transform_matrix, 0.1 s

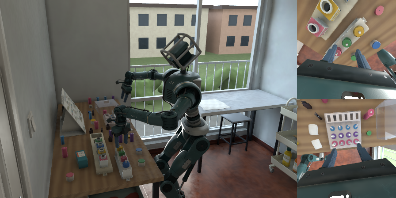R 444 -317 200, 26 -4 -96, 33 -94 13, 62. L 458 326 138, 0 0 -100, -73 -68 0, 58. Base. Camera 431 1626 853, -9 -94 -32, -100 10 1
right matrix: 0.909 0.326 0.260 0.444 0.347 -0.937 -0.040 -0.317 0.231 0.126 -0.965 0.200; gripper: 0.062
left matrix: 0.678 -0.735 0.000 0.458 -0.735 -0.678 -0.001 0.326 0.001 0.001 -1.000 0.138; gripper: 0.058
base: 0.000 0.000 0.000

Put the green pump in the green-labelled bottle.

right matrix: 0.908 0.327 0.261 0.444 0.348 -0.936 -0.040 -0.317 0.232 0.127 -0.964 0.200
left matrix: 0.680 -0.733 0.000 0.458 -0.733 -0.680 0.000 0.326 0.000 0.000 -1.000 0.134
